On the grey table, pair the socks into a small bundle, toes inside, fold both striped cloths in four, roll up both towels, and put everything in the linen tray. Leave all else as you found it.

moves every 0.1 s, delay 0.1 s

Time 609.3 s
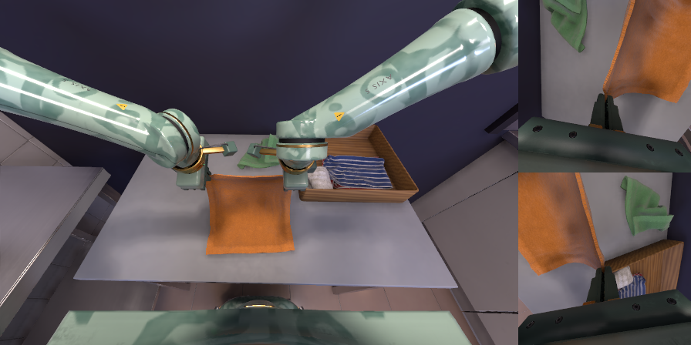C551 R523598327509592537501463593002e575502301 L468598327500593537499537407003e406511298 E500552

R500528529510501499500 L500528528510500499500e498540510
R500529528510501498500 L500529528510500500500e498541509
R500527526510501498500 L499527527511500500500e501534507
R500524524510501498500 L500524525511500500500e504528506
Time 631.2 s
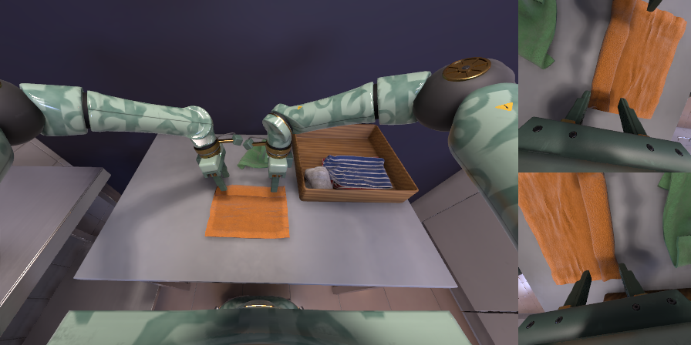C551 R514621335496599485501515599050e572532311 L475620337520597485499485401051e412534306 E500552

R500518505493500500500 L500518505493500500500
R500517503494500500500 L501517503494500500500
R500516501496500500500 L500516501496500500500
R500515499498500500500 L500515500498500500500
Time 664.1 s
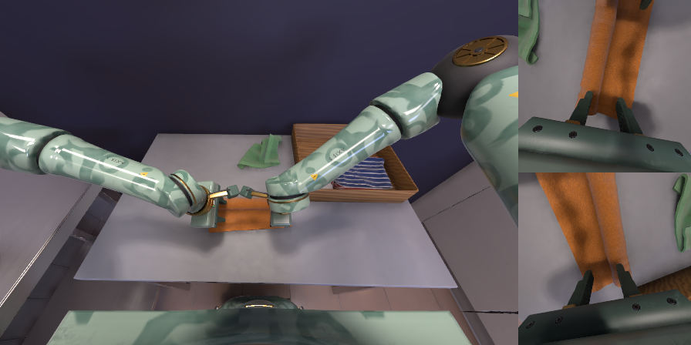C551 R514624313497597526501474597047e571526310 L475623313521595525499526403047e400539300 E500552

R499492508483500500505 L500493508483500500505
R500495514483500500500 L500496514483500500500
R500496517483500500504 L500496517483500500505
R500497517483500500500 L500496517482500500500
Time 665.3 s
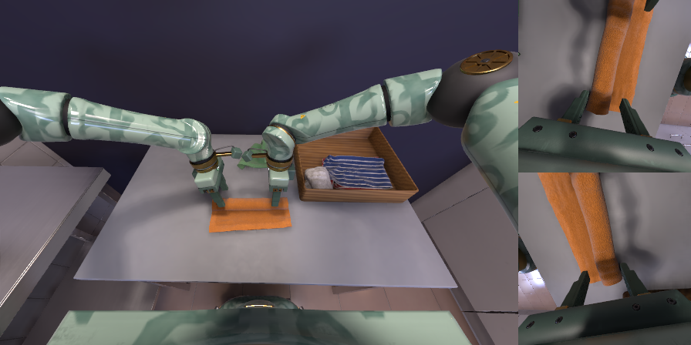C551 R514620323497598482501518598056e575530310 L476619322520596483499482402057e407533304 E500552

R504503504486500500500 L495503504485500501500
R505505506482500500500 L495505506482500501500
R505505506482500500497 L495505507482500501497
R504505504482500500500 L495504505482501502500e520522508
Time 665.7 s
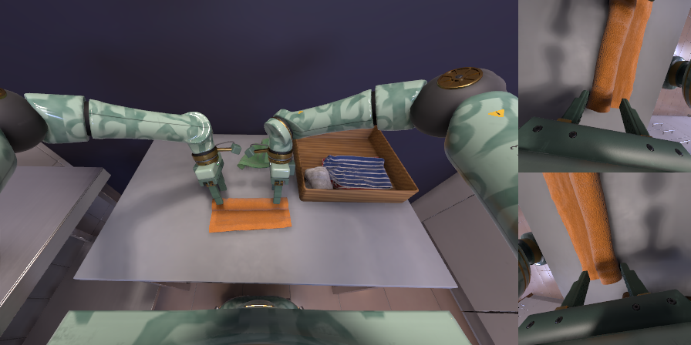C551 R516621325497593463501537593054e572535310 L474621324519591463499463407057e410537305 E500552

R503506503483500500500 L496506502483501502500e520527506
R502509502487500500500 L498510501488500501500e515527503
R500512500493500500500 L499513500493500500500e510524500
R500514498496500500500 L500514498495500500500e508521499
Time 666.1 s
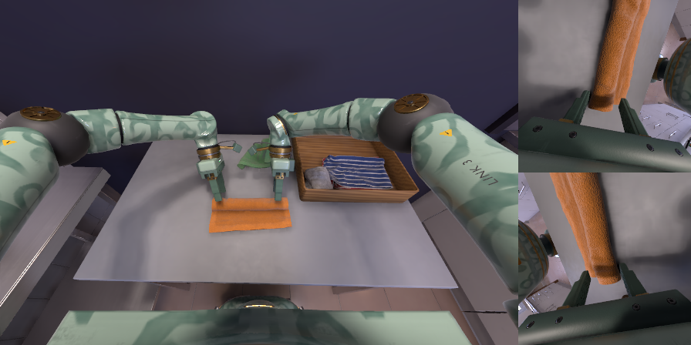C551 R517624326496582444501557582053e564544311 L472624326517582445499444417054e418547308 E500552

R500513499496500500497 L500513497496500500497e508517500
R500510498 L500510498497500500500e505513499
R500506497499500500500 L500505498498500500497e502509498
R500502497499499500497 L500503496e499507498
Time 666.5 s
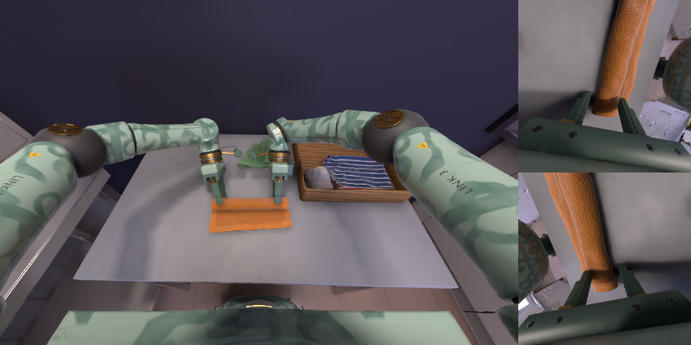C551 R517629325496580440501560580050e560550310 L472629325517578440499439421048e421555307 E500552

R500503495 L500503494500500501497e497507498
R500503494499500500497 L500504493499500500500e497508498
R500504493 L500504493498500500497e497508497
R500503492499500500497 L500505491
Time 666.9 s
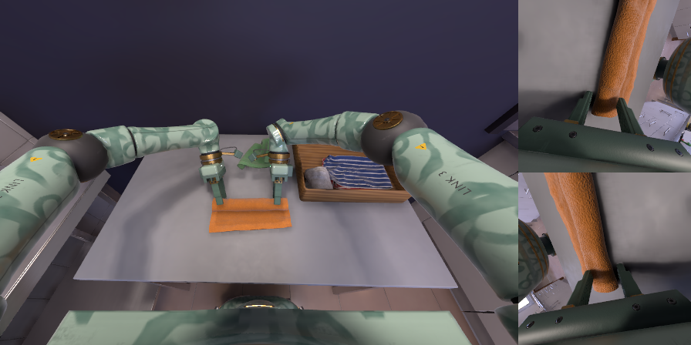C551 R517630325496579439501561579044e560550310 L472629324517578440499439421042e420557307 E500552

R500504491498500500500 L500504491498500500497
R500504491497500500497 L500505489
R500504491 L501505490497500500497
R500504492498500500497
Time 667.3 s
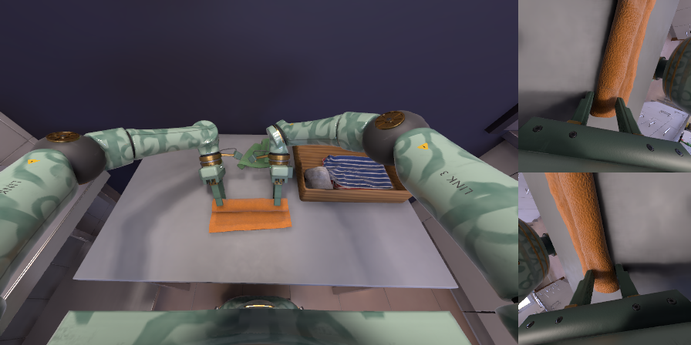C551 R517630323496579438501562579038e560550310 L472630323517578440499439421036e419558306 E500552

R500504491 L501505492498501500497
R501504493499500500497
L501504492498500500497
R501503495498500500497
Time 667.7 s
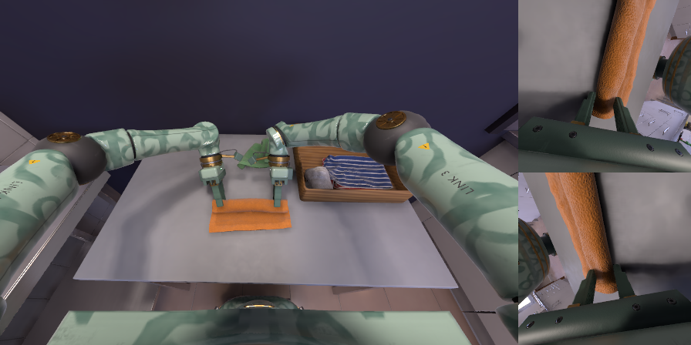C551 R517631322496579438501562579032e561551310 L472630322516578439499438421030e419558306 E500552

L501504494498500499497
R500502496499500500497
L500503496499500500497
R500501498499500501497 L501503496499500500500
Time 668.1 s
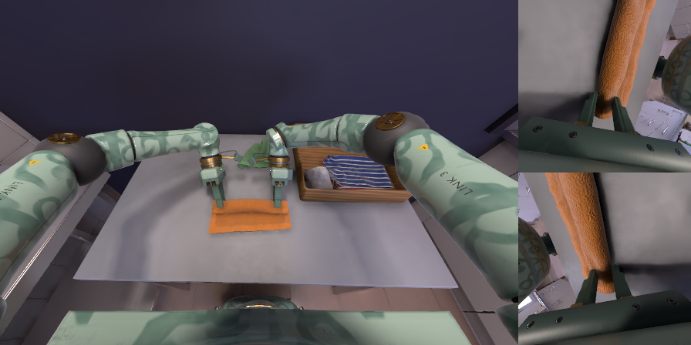C551 R517631322497578438501562578026e561551310 L472630322517577438499438422024e419559306 E500552

L500502497499500500497
R500500499500501500497
L500501498500500500497
R500500500500500500497
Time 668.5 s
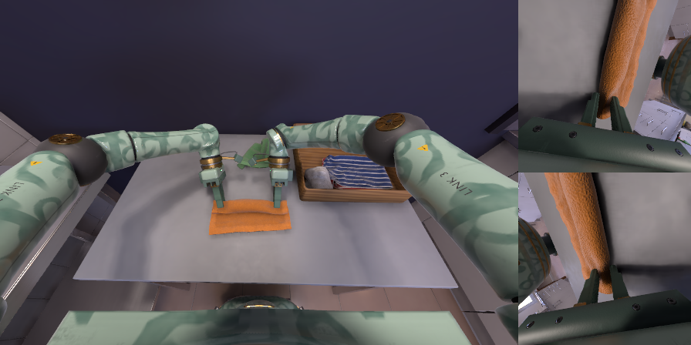C551 R517631321496578437501563578020e561551310 L472631321516577438500437422019e419559306 E500552

L500500499500500499497
R500500499500500500497 L500500499
L500500499500500500497
R501500500500500500497
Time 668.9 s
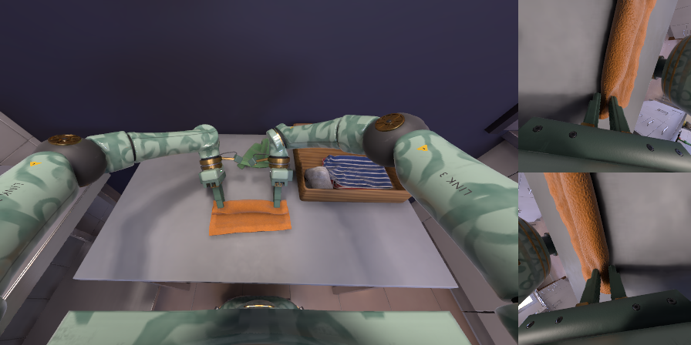C551 R517631321496577437501563578016e561551310 L472631321517577438499437422014e419559306 E500552

L500500500500500500497
R500500499500500500497
R500500499 L500500500500500500497
hold
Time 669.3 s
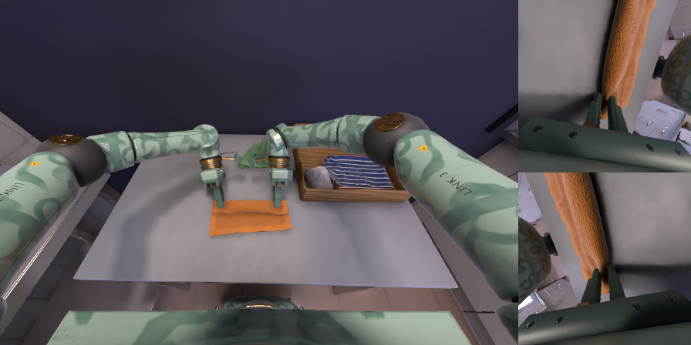C551 R517631321496577437501563577013e561551310 L472631321517576438499437422011e419559306 E500552

hold
R501499502507500500500 L500499501507500500500
R501497504513500500500 L500496504513500500500
R500494505516500500500 L500494505516500500500
R500494505516500500500 L500494506516500500500
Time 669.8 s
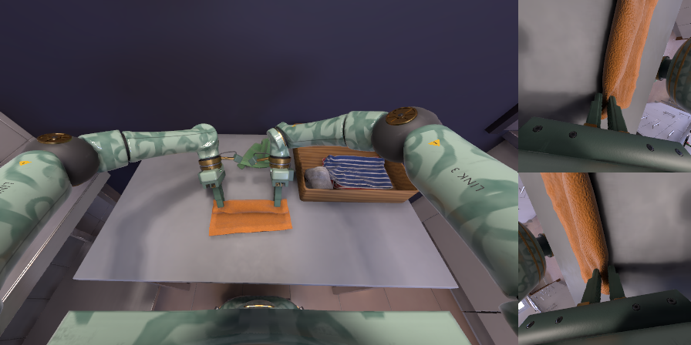C551 R517631322496583444501556583013e565548310 L472630322517582445499444417011e415557305 E500552

R500494507516500500500e513477500 L500494508516500500500
R500494509516500500500e510479500 L500494510516500500500
R500495513517500500500 L500495513517500500500
R500496518518500500500 L500497517518500500497
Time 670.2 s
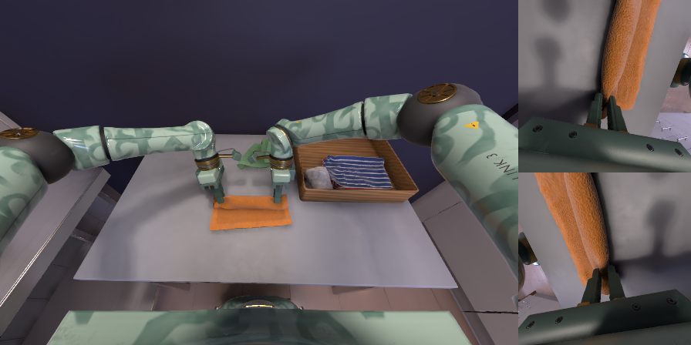C551 R517628325496594465501535594013e571539311 L472628325517592465499465406011e408553303 E500552

R500497525518500500500 L500497524519500500500
R500497529518500500500 L500497528518500500500
R500497531519500500500 L500497530518500500500
R500498529519500500500 L500498528519500500500
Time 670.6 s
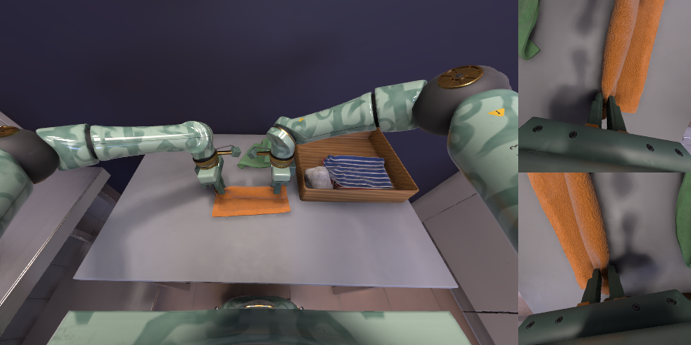C551 R517627335497600491501509600013e573534310 L472626335517598491499491400009e405551302 E500552

R501498523519500500500 L500498521519500500500
R500499515518500500500e501493499 L500499514519500500500e492499495
R500500505518500500500e505498499 L500500504519500500500
R501500496518500499500e507501499 L500500496518501500500
